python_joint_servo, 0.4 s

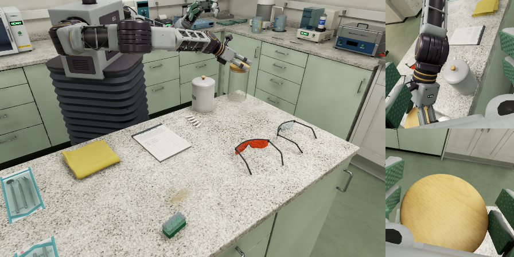R joints 100 26 -108 93 -135 34 66, 735 61 188, 72 45 -52, 54 -84 1, 106. L joints 53 38 -19 103 -64 89 -49, 522 117 394, -9 -91 -40, -97 18 -18, 112. Torso joints 329. Camera 696 -1199 608, -14 83 -54, 99 16 0
right.servo_j([1.751, 0.450, -1.886, 1.620, -2.360, 0.602, 1.153])
right.gripper.move(0.106)
left.servo_j([0.931, 0.665, -0.333, 1.800, -1.115, 1.556, -0.850])
left.gripper.move(0.112)
torso.move(0.329)

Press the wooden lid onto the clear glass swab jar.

right.servo_j([1.759, 0.452, -1.888, 1.618, -2.343, 0.599, 1.140])
right.gripper.move(0.066)
